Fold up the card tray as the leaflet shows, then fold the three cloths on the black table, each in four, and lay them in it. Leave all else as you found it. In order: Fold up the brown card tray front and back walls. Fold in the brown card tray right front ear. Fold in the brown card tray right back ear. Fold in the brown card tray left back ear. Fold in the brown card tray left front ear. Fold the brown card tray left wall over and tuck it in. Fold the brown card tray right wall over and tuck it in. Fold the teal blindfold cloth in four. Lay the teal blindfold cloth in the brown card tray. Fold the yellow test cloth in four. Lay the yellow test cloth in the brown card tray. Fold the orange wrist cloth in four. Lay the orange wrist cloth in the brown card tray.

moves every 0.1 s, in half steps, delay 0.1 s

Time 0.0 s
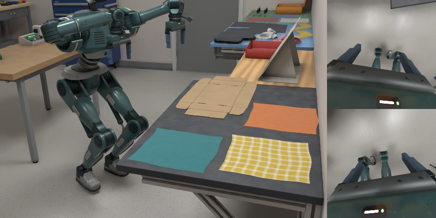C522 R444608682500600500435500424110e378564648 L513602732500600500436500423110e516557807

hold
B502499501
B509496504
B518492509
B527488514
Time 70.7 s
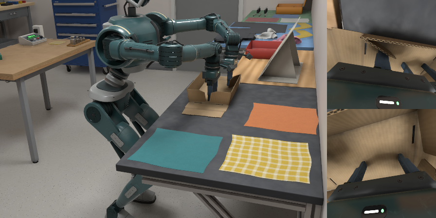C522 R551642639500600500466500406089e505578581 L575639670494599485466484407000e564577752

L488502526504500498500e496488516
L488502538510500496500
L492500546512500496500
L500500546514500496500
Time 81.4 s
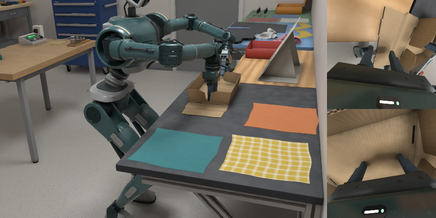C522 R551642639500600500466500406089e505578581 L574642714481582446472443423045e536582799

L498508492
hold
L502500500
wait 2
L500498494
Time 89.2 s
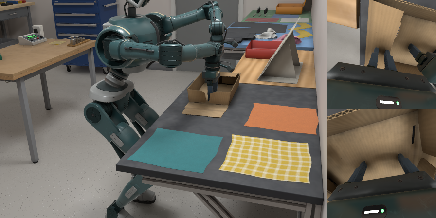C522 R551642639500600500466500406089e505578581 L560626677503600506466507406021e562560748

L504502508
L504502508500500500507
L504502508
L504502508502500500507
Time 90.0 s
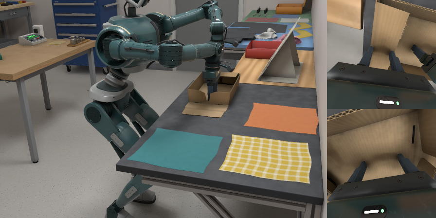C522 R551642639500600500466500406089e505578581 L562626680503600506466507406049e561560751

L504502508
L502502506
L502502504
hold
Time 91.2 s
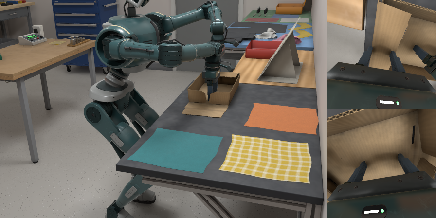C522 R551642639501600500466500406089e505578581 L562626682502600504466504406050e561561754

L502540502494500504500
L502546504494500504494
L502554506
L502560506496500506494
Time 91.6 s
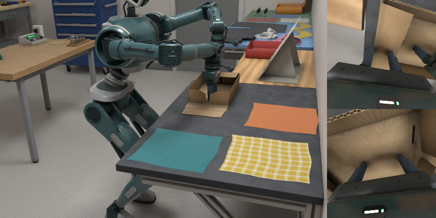C522 R551642639501600500466500406089e505578582 L562626682502600501466502406039e561562756

L504566510
R504504500500500502500 L506504500500500502500
hold
R504504498500500500500
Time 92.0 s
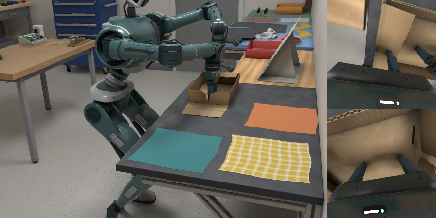C522 R552642639500600500466500406089e505578582 L563626683502600504466504406033e561562756

hold
hold
L500506500498500500503
L498504500500500502500
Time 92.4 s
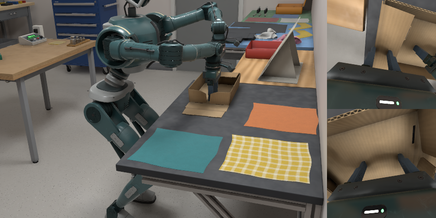C522 R552642639501600500466500406089e505578582 L563626683502600502466503406033e561562756

L496502500500500502514
L496500500
L500498500500500500515
L500500498498500502500
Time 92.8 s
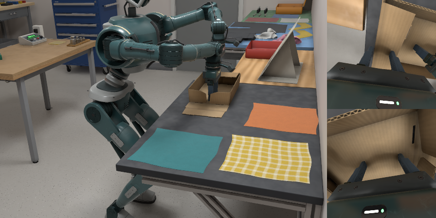C522 R552642639501600500466500406089e505578582 L563626683501600502466503406051e561562756

L500504496
L500506498496500502500
L500506498496500500500
L500504500496500500500
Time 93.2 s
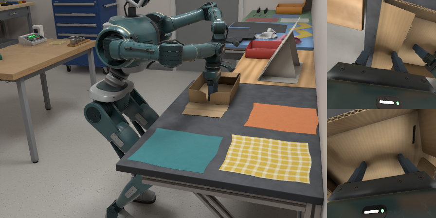C522 R552642639501600500466500406089e505578582 L563626682500600500466500406060e561563757

hold
hold
hold
L500506500
L500512500
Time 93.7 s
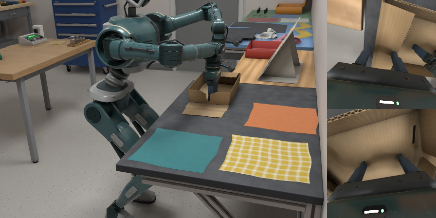C522 R552642639501600500466500406089e505578582 L563626682500600499466499406060e561563758

L500514500
L500514500
hold
hold
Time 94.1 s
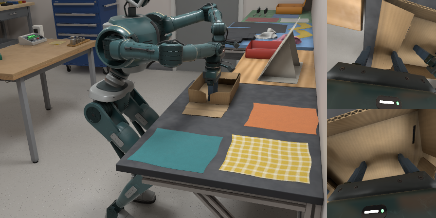C522 R552642639501600500466500406089e505578582 L563628683500600499466499406059e561564758

hold
L502506498502500500495
L502510498
L502512498502500500494
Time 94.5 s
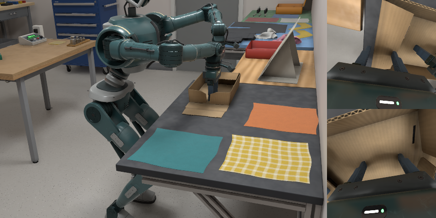C522 R552642639501600500466500406089e505578582 L563629682500600499466499406057e561564757

L502514500502500500494
L502510500
hold
hold
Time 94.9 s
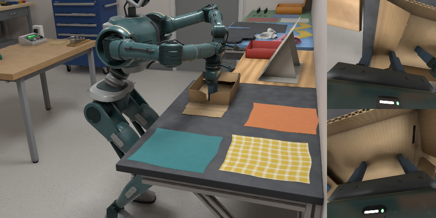C522 R552642639501600500466500406089e505578582 L563631682500600500466500406048e562565757

R500504500 L502508500500500500494
L502514502
L502516502500500500494
L502518502500500500494
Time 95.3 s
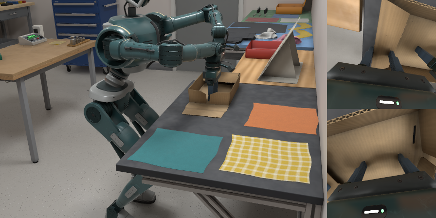C522 R552642639501600500466500406089e505578582 L563632682500600500466500406043e562566757

L500514500
hold
hold
hold
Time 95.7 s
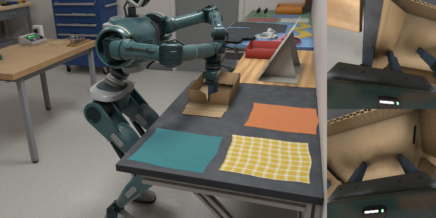C522 R552642639501600500466500406089e505578582 L563633683500600500466500406038e562566757

L500512500500500502494
L500516504
L500518504500502500494
L502516504
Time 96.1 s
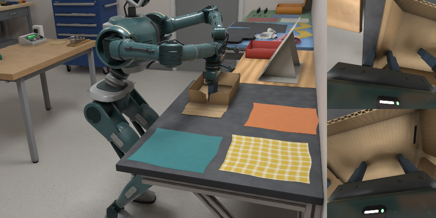C522 R552642639501600500466500406089e505578582 L563634684500600500467500406030e562567757

L500512502500500502496
L500508502500500502500
Le500496498
hold
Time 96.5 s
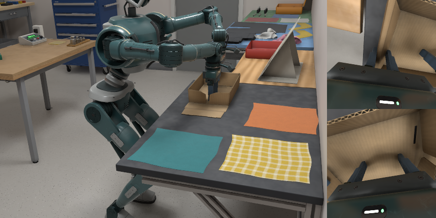C522 R552642639501600500466500406089e505578582 L564636684500600500466500406025e562567758

hold
L500508502500500500494
L502510504
L502512504500500500492
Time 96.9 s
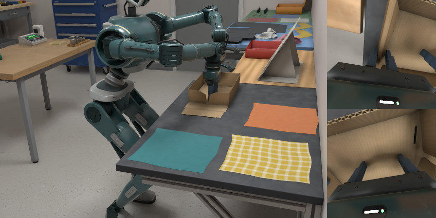C522 R552642639501600500466500406089e505578582 L564636684500600500466500406023e562567758

hold
L502512504
hold
hold
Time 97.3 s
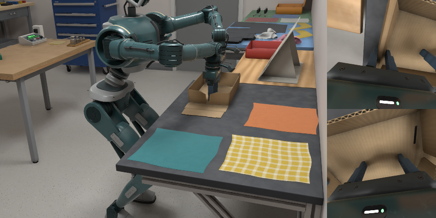C522 R552642639501600500466500406089e505578582 L564636684500600499466499406021e561567759

L502514506
hold
L502514508
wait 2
L502510508504500500490
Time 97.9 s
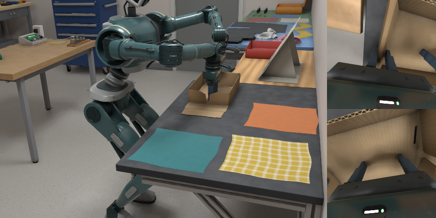C522 R552642639501600500466500406089e505578582 L564636685500600498466498406021e561567760

L502508508
L502504508
L502502506
L502500506
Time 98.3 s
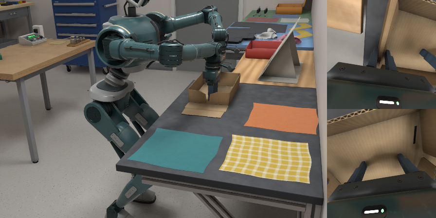C522 R552642639501600500466500406089e505578582 L564636685499600498466498406020e561567760

L502498504
L502498504
hold
hold
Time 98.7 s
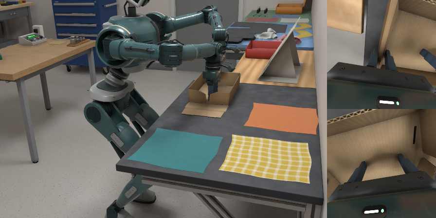C522 R552642639501600500466500406089e505578582 L564635685499600498466498406020e561567760

L502500504500500500500
L502500504496500502500
L502500504494500504500
L500498502492500504500
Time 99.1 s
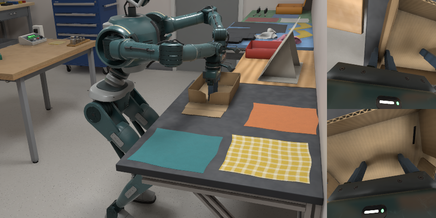C522 R552642639501600500466500406089e505578582 L564635686498600495466495406018e561568762

L500498502490500504490
L500498500490500504500
hold
hold
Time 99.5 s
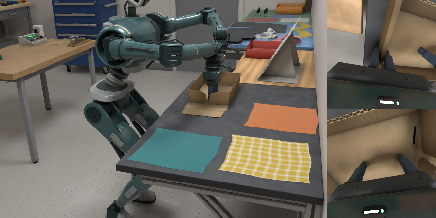C522 R552642639501600500466500406089e505578582 L564635686496599489466488407014e560569766

hold
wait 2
L500498502504500498500
L502498502508500498500
L502498502510500496500
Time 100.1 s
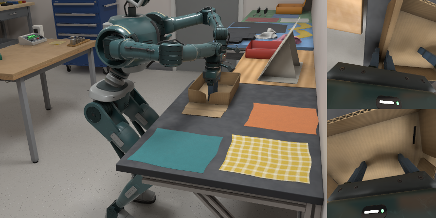C522 R552642639501600500466500406089e505578582 L564635686496599490467489406014e560569766

L502498502510500496500
L502498502510502496500
L502498502510502496500
L500498502512500496500
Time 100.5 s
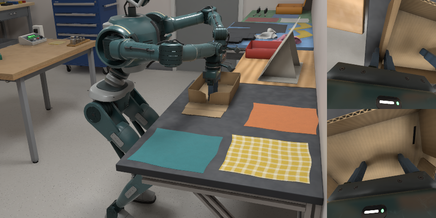C522 R552642639501600500466500406089e505578582 L564635686498600496466496406014e560568763

L500498502510500496500
L500500502
hold
L500500502504500498500
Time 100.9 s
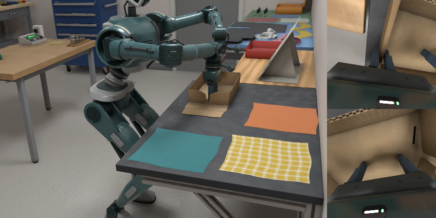C522 R552642639501600500466501406089e505578581 L564635686500600500466500406013e561567760

hold
hold
L500502496502502500510
L498502490500502500511
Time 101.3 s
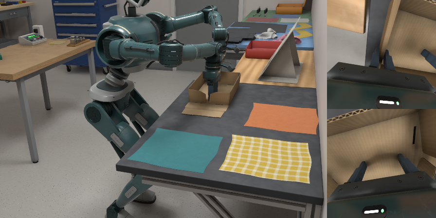C522 R552642639501600500466501406089e505578581 L564635686500600500466500406013e561567760

L496502490
L498504496
L498510498
L498518498
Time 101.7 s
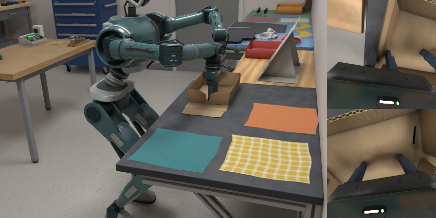C522 R552642639501600500466500406089e505578582 L564635685500600500466500406024e561567759

L498522498e502504494
L500524498e502504494
hold
hold
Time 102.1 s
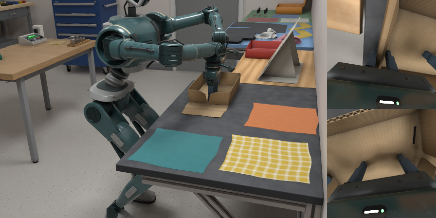C522 R552642639501600500466500406089e505578582 L564639685500600501466501406024e562568758

L498504498
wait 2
L500508498
L500514498
hold
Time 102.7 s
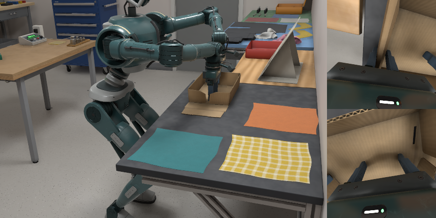C522 R552642639501600500466500406089e505578582 L564639685500600501466501406025e562568758

hold
hold
L500504502500500500490
L500504504500500500490
L502502506498500502490
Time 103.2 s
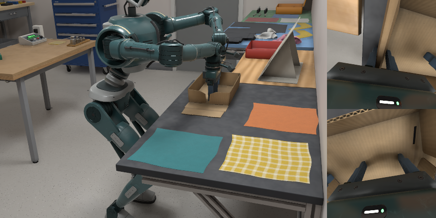C522 R552642639501600500466500406089e505578582 L564640685500600500466500406024e562569758

L502502508496500502490
L502502506496500502491
L502502504496500502493
L502502502496500502494
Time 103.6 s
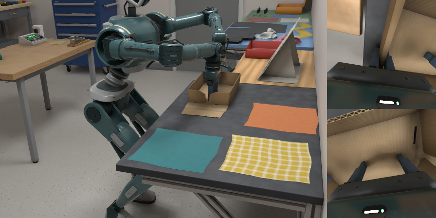C522 R552642639501600500466500406089e505578582 L564640686499600497466497406012e561570761

L502502502496500502495
L502502502496500502495
L500502500496500502495
L500502500
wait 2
L502502502498500500500
L502502504500500500500
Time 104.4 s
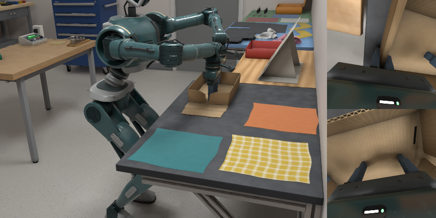C522 R552642639501600500466500406089e505578582 L564640686499600497466497406010e561570761

L502502504502500500500
L502502504504500498500
L502502502506500498500
L502502502508500498500
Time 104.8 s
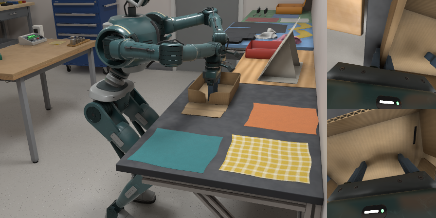C522 R552642639501600500466500406089e505578582 L564640686499600499466498406010e561569760

L502502502508502498500
L502502502508502498500
L500502502508500496500
L500502502510500496500
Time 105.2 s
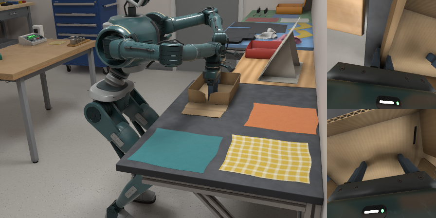C522 R552642639501600500466500406089e505578582 L564640686500600502466502406009e562569759

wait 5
L500502500508500498504
hold
L500504500506502498500
L500506500
